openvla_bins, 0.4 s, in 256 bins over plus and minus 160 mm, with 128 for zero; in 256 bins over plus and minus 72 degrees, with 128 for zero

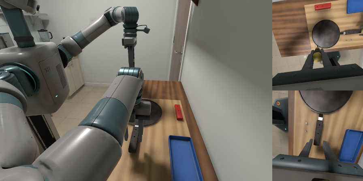R -11 190 512, 2 87 49, 99 5 -14, 46. L -25 -135 732, 2 87 49, -12 49 -86, 29. Base. Camera 505, -2 -87 -49

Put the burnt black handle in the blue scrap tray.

128 157 146 128 128 128 97 128 128 128 128 128 128 0 128 128 128
